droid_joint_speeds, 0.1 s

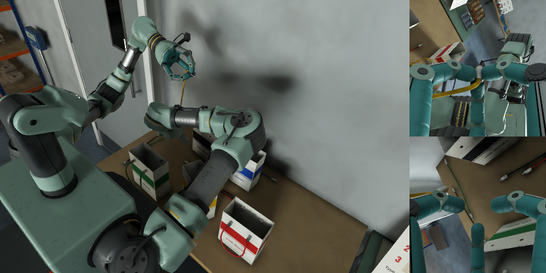R joints 108 2 -103 111 -143 86 73, 490 123 1123, 58 23 -78, -73 -27 -63, 36, tips 0 -26 132, 23 13 132, -22 13 133. L joints 75 27 -19 86 -107 113 -58, 522 92 1370, 0 -94 -34, 9 -34 94, 6, tips 0 14 133, 10 -5 132, -7 -5 132. Torso joints 453. Base. Camera -44 -408 1801, 59 44 -68, 64 -76 6

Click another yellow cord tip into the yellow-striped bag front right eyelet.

[0.00, 0.00, 0.00, 0.00, 0.00, 0.00, 0.00, 0.75, 0.000, 0.000, 0.000, 0.000, 0.000, 0.000, 0.000, 0.000, 0.000, 0.00, 0.00, 0.00, 0.00, 0.00, 0.00, 0.00, 0.95, 0.000, 0.000, 0.000, 0.000, 0.000, 0.000, 0.000, 0.000, 0.000, 0.000, 0.000, 0.000, 0.00]
